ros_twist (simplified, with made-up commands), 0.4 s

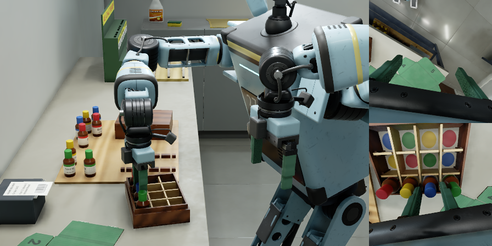R 476 12 84, 0 -1 -100, -3 100 -1, 37. L 313 399 283, 0 0 -100, 0 100 0, 110. Base. Camera 818 1233 761, -33 -87 -37, -93 36 0

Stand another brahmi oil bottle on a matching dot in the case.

right_twist: {linear: {x: 0.000, y: -0.002, z: 0.064}, angular: {x: 0.00, y: 0.00, z: 0.00}}
right_gripper: {position: 0.045}
left_twist: {linear: {x: 0.000, y: 0.000, z: 0.000}, angular: {x: 0.00, y: 0.00, z: 0.00}}
left_gripper: {position: 0.110}
cmd_vel: {linear: {x: 0.000, y: 0.000}, angular: {z: 0.000}}
